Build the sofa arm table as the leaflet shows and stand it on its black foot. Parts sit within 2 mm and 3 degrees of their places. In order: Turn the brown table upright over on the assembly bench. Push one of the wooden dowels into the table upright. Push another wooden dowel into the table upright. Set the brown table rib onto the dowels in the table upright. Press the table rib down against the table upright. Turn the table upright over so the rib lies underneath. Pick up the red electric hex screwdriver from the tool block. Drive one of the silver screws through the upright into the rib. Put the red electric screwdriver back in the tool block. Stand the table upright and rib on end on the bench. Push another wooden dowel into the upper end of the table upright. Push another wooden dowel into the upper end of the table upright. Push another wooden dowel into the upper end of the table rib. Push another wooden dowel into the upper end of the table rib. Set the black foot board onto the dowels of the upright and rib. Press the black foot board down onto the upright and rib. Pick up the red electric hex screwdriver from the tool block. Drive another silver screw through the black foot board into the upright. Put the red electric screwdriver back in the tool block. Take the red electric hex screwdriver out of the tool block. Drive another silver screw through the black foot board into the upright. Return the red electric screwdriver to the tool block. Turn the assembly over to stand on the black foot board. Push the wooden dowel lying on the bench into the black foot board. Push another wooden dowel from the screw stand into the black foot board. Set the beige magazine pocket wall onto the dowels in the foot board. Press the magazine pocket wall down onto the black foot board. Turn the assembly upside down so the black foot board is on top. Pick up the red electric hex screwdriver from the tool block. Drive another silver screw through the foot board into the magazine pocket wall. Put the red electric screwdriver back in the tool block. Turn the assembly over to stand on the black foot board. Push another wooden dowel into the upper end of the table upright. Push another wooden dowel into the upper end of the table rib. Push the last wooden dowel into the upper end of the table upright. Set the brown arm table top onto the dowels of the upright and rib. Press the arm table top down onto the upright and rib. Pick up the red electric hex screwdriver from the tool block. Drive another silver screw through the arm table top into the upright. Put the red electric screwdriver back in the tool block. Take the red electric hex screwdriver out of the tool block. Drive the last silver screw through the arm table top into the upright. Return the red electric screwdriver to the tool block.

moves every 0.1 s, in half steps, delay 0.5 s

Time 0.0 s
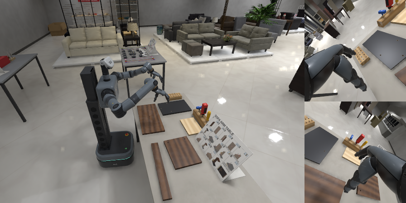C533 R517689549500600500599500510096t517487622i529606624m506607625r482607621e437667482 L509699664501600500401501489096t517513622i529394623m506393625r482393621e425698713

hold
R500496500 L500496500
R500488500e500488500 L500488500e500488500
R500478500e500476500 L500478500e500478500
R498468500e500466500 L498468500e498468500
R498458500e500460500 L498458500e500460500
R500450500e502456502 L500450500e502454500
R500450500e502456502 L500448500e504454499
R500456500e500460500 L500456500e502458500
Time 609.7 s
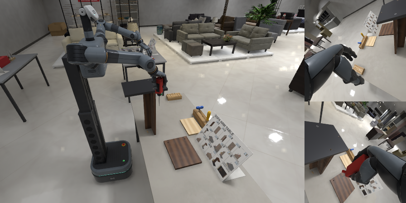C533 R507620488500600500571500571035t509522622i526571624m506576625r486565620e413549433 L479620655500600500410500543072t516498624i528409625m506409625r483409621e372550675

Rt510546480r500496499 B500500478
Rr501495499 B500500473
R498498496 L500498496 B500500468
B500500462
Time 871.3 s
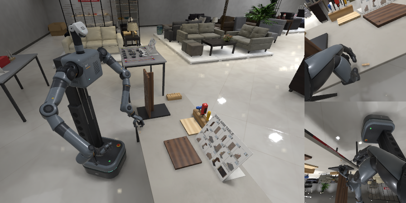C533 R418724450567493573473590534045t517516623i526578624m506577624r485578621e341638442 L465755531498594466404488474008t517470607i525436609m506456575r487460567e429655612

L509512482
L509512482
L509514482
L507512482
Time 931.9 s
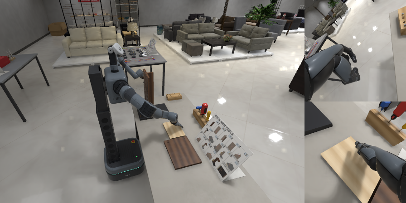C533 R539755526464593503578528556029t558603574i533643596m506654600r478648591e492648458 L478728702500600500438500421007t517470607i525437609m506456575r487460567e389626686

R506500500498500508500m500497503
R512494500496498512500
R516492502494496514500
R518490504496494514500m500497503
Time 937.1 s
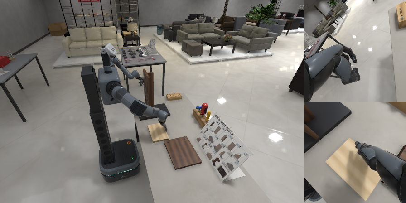C533 R505749521437578502570555546028t558603574i533643596m506653601r478644597e476640452 L464728698500600500438500421007t517470607i525437609m506456575r487460567e376626681

B490500500
B490500500
B490500500
B490500500
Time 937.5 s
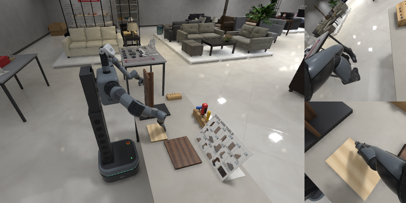C533 R501749520437578502570555546028t558603574i533643596m506653601r478644597e473640451 L461728697500600500438500421007t517470607i525437609m506456575r487460567e372626680

Rr500500501 B491500500
B492500500
B494500500
Rr500499501 B495500500
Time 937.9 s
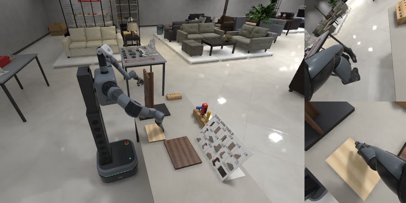C533 R497749519437578502570555546028t558603574i533643596m506653601r478644597e469640450 L456728696500600500438500421007t517470607i525437609m506456575r487460567e368626679

B496500500
Rr500499500
Rr500499500
Rr500501499 B499500500
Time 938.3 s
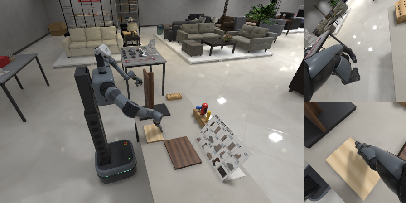C533 R493748518437578502570555546028t558603574i533643596m506653601r478645597e466640449 L453728695500600500438500421007t517470607i525437609m506456575r487460567e365626678

Rr500501498 B497500500
B495500500
Rr500501498 B494500500
Rr500500499 B493500500
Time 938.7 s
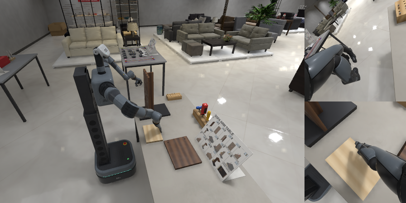C533 R492748517438578502570555546028t558603574i533643596m506653602r478643599e464640448 L452728694500600500438500421007t517470607i525437609m506456575r487460567e364626678

B492500500
Rr500499501 B491500501
Rr500500501 B490500501
B490500500
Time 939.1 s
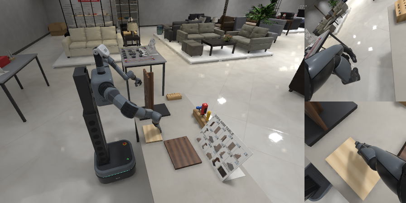C533 R491749517437578502570555546028t558603574i533643596m506653601r478644597e463640448 L451728694500600500438500421007t517470607i525437609m506456575r487460567e363626677

Rr500499501 B490500500
Rr500499501 B490500500
Rm500499502 B491500500
B492500500
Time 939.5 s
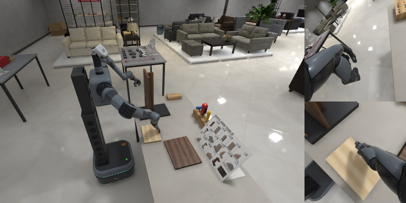C533 R487749516437578502570555546029t558603574i533643596m506653601r478645596e459640447 L446728693500600500438500421007t517470607i525437609m506456575r487460567e358626676

Rm500498502 B492500500
Rm500497503 B493500500
Rm500497503 B495500500
Rm500499501 B497500500
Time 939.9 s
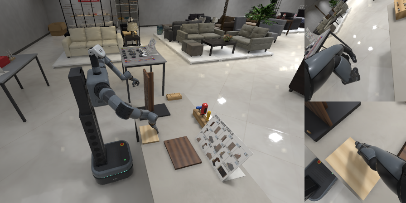C533 R483749515437578502570555546029t558603574i533643596m506653601r478644597e456640446 L443728691500600500439500421007t517470607i525437609m506456575r487460567e355626675

hold
B499500500
B498500500
B497500500
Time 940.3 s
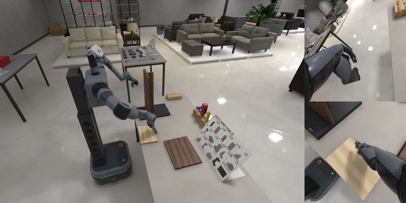C533 R480748514437578502570555546028t558603574i533643596m506653602r478644597e452640445 L439728690500600500439500421007t517470607i525437609m506456575r487460567e352626674

Rm500499501 B496500500
B494500500
Rm500499501 B492500500
B491500500
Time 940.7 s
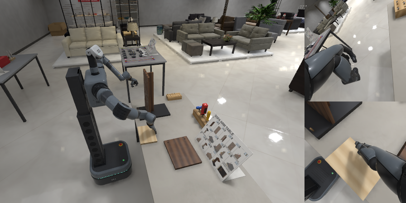C533 R479749513437578502570555546028t558603574i533643596m506653602r478644597e452640444 L439728690500600500439500421007t517470607i525437609m506456575r487460567e351626673

B491500500
B490500500
B490500500
B490500500
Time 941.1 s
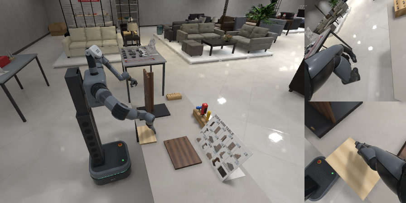C533 R477749513437578502570555546028t558603574i533643596m506653601r478644597e449640443 L436728689500600500439500421007t517470607i525437609m506456575r487460567e348626672

B490500500
B491500500
B492500500
B493500500
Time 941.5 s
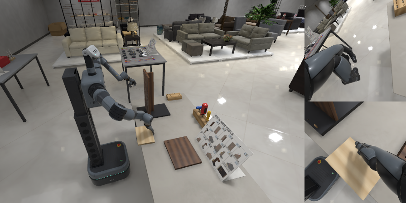C533 R473749511437578502570555546028t558603574i533643596m506653601r478644597e446640442 L433728688500600500439500421007t517470607i525437609m506456575r487460567e345626671

B494500500
B495500500
hold
B499500500
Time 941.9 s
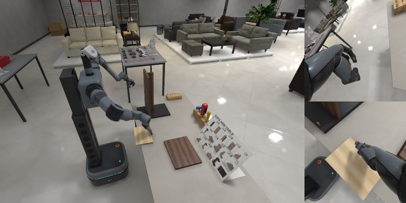C533 R469748510437578502570555546028t558603574i533643596m506653601r478644597e441640441 L428728687500600500439500421007t517470607i525437609m506456575r487460567e340626670

B498500500
B495500500
B494500500
B493500500
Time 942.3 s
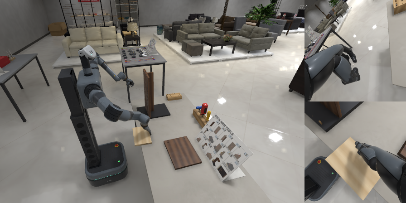C533 R467748509437578502570555546028t558603574i533643596m506653601r478644597e439640440 L426728686500600500439500421007t517470607i525437609m506456575r487460567e338626669

B495500500
hold
Rm500499502
hold
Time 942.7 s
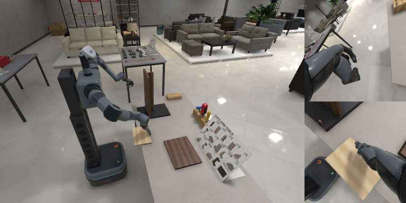C533 R466749509437578502570555546028t558603574i533643596m506653601r478644597e438640440 L425728686500600500439500421007t517470607i525437609m506456575r487460567e337626669

Rm500499501
Rm500500499
Rm500498502
Rm500500499
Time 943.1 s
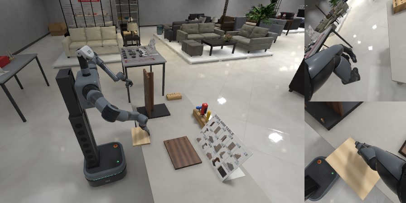C533 R464748508437578502570555546028t558603574i533643596m506653601r478644597e436640439 L423728685500600500439500421007t517470607i525437609m506456575r487460567e335626668

hold
Rm500501499
hold
R502498500
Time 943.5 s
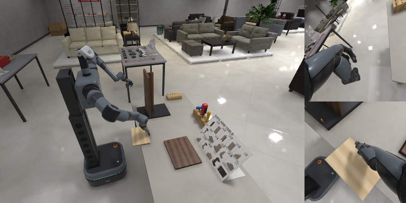C533 R464748508437578502570555546028t558603574i533643596m506652602r478644597e436640439 L423728685500600500439500421007t517470607i525437609m506456575r487460567e336626668

R506490502
R508478502
R508456502
R506438502
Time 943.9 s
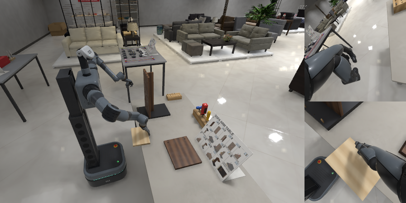C533 R464749508437578502570555546028t558603574i533643596m506653601r478644597e436640439 L424728685500600500439500421007t517470607i525437609m506456575r487460567e336626668

R504428502
R504436502
R502466502
R502490500
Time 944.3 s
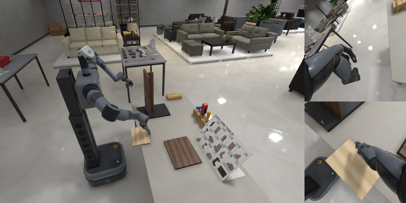C533 R465745509437578502570555546028t558603574i533643596m506653601r478644597e436639439 L424728685500600500439500421007t517470607i525437609m506456575r487460567e336626668

hold
hold
Ri500499501
Rt514488507i499494507m500496504r500499501
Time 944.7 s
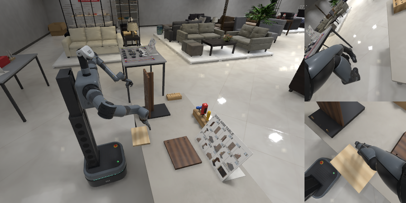C533 R466731509438578502570555545028t558603574i533643596m506653601r478644597e432633437 L423728685500600500439500421007t517470607i525437609m506456575r487460567e336626668

Rt522462524i498486514m500485513r501493507
Rt510432542i497471523m500468520r502486513
Rt472411544i497470520m500466517r503470520
Rt445418529m500469511r502477515
Rt447446510i499489505r502482509
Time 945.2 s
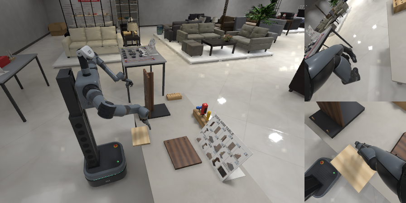C533 R467731509437578502570555546028t558603574i533642597m506653601r478644597e432632437 L424728685500600500439500421007t517470607i525437609m506456575r487460567e336626668

Rt468472498r501489504
Rt486489497r501492503
hold
B498500500
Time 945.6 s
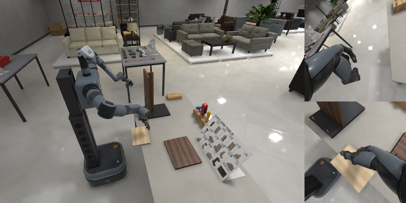C533 R467731509437578502570555546072t563528620i530613620m506620622r480623614e432632437 L424728685500600500439500421007t517470607i525437609m506456575r487460567e336626668

B488500500
Rt499500500 B472500500
B459500501
B454500501
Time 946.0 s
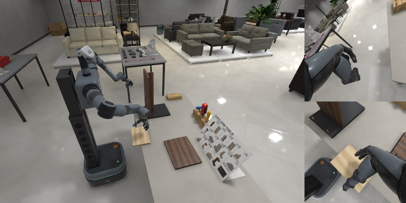C533 R467731509437578502570555546096t519488622i529607623m506607625r482608621e432632437 L424728685500600500439500421007t517470607i525437609m506456575r487460567e336626668

B458500501
B469500501
B486500500
hold
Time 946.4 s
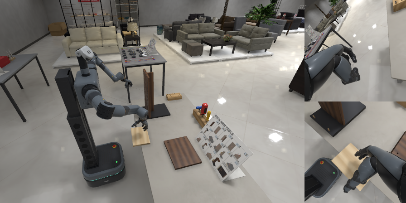C533 R462732508437577501569556545096t517487622i529606623m506607625r482607621e426632435 L419729684499600499439499421007t517470607i525437609m506456575r487460567e330626667

hold
hold
hold
hold
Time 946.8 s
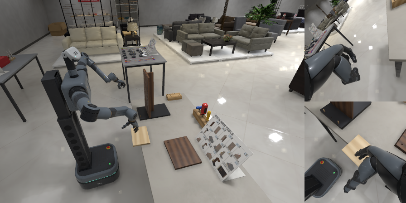C533 R443730502438578502570555546096t517487622i529606623m506607625r482607621e410632430 L400727678501600500439500421007t517470607i525437609m506456575r487460567e313626661

hold
hold
hold
hold
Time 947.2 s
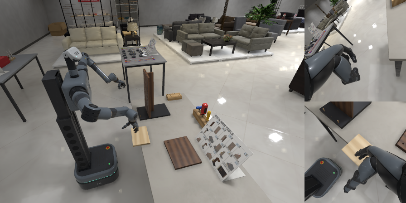C533 R444731502437578502569556546096t517487622i529606623m506607625r482607621e409632429 L401728678500600500439500421007t517470607i525437609m506456575r487460567e313626661

R492508500498482490500t500502501i499493502m500498500r500498500
R486518502496464480500t500507502i499487502m500492500r501492500
R482522502494458478500t500511501i498484501m500488499r501489500
R484522502494456478500t500510501i499488500m500489500r501489500
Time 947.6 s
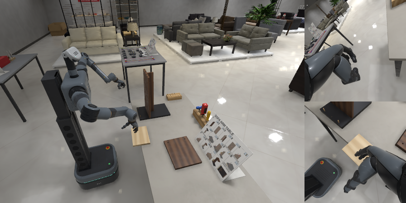C533 R444731502437578502570555546096t517487622i529606623m506607625r482607621e409632429 L401728678500600500439500421007t517470607i525437609m506456575r487460567e313626661

R484522502494456478500t500512500i499490500m500489500r501489500
R482522500494458478500t500512500i499489500m500488500r501489500
R482522500494458476500t500512500i499490500m500488500r501489500
R482522500494458476500t500511500i500496500m500489500r501489500
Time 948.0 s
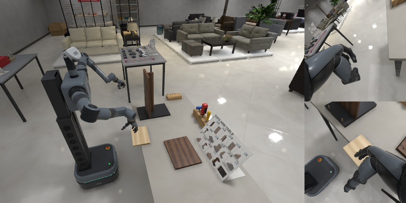C533 R443733502443582492567551554096t517489623i528600625m506605625r482604621e409633429 L400728678500600500439500421007t517470607i525437609m506456575r487460567e313626661

R482522500496458478500t500504500i500498500m500495500r500495500
R482522500494458478500t500503500m500496500r500496500
R482524498494456476500t500499500m500499500
R482524498494454474500t500509499i500494499m500497499
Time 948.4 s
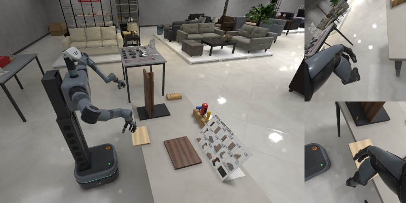C533 R440738501464589473554543572067t517504624i527584625m506590625r484590621e410635429 L401728678500600500439500421007t517470607i525437609m506456575r487460567e313626661

R482524498492456476500t500501500i500499500m500499500
R484522498492458476500t500507500i500497500m500497500
R486522498492458474500t500498500i500503500m500500501
R486524498490456472500e498522500
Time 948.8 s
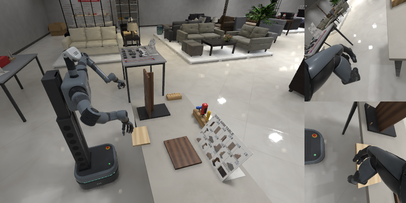C533 R436744501495592461532538587050t517513624i526579625m506580625r484580621e408640428 L401728678500600500439500421007t517470607i525437609m506456575r487460567e313626661

R488522498488458472500m500501500
R490520498488460472500
R490520496488462472500
R490520498486462474500
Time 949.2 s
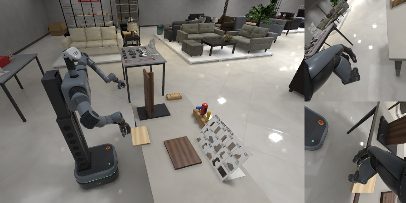C533 R434748501522589459513539591044t517517624i526576625m506578625r485579621e407643427 L400728678500600500439500421007t517470607i525437609m506456575r487460567e313626661

R492518498484462472500
R494518498482464470500
R496518498480466472500
R498516500478466472500
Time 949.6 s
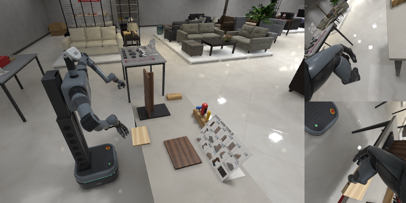C533 R433752500552578464493546589046t517515623i526578625m506578625r485579621e407648427 L401728678500600500439500421007t517470607i525437609m506456575r487460567e313626661

R498514500476466472500
R500512500476468472500
R502512500474470472500e512528518
R502512500472472472500
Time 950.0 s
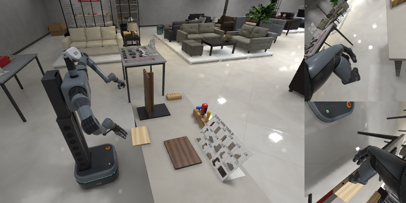C533 R432756500578558476479561577047t517515623i526578625m506578625r485579621e406656428 L401728678500600500439500421007t517470607i525437609m506456575r487460567e313626661

R504510500468474474500
R504510500466474476500
R506508500466476476500
R508508500464476476500
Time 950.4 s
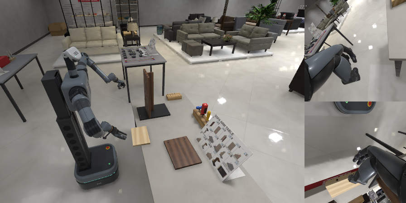C533 R432758501593536489477578558047t517515623i526578625m506578625r485579621e407663431 L401728678500600500439500421007t517470607i525437609m506456575r487460567e313626661

R508508500464478478500
R512506502466480480500
R526504506472484486500e516508520
R538502508482490492500e518500518
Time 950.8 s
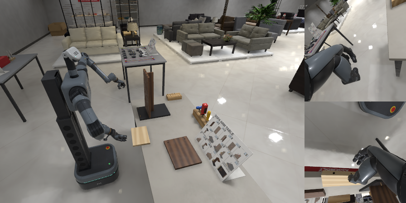C533 R433760501598518501483592536047t517515623i526579625m506578625r485579621e409668434 L401728678500600500439500421007t517470607i525437609m506456575r487460567e313626661

R530500506492496496500
R510500502
hold
hold
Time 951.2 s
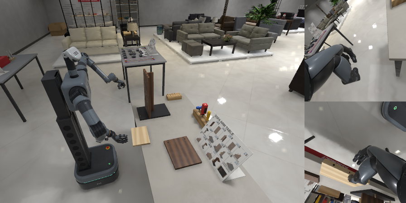C533 R436761502599502516496600508047t517515623i526579625m506578625r485579621e410673438 L401728678500600500439500421007t517470607i525437609m506456575r487460567e313626661

R512500506t500505500i500495500m500496500r500495500
R526500512500502500500
R534500512t500505500i500498500m500498500
R536500510t501518497i499491499m500495499
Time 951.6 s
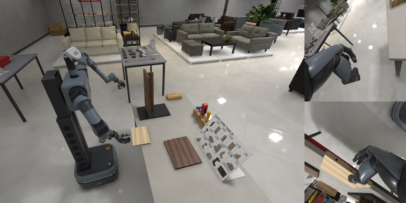C533 R441761503598500521500600500047t517515623i526579625m506578625r485579621e413673441 L401728678500600500439500421007t517470607i525437609m506456575r487460567e313626661

R536500508t500503500i500498500m500498500
R536500506t501513498i499491499m500495499
R538498506t499491501i500504500m500501500
R536498508m500502500
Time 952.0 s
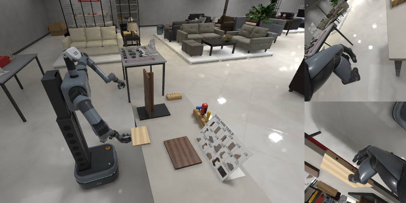C533 R444761504598500520500600500040t517518623i526575625m506575625r485576621e414673441 L400728678500600500439500421007t517470607i525437609m506456575r487460567e313626661

R522500504
hold
R500500500
Rt500503500i500498500m500498500r500497500
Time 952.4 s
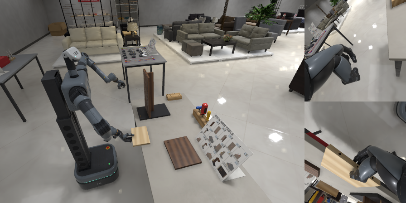C533 R452761506598500520500600500027t517528623i526570624m506572624r485574621e415673443 L400728678500600500439500421007t517470607i525437609m506456575r487460567e313626661

Rt500505500i500496500m500496500r501494500
Rm500496500
Rt500504500i500497500m500496500r501494500
Rt500503500i500497500m500496500r501494500
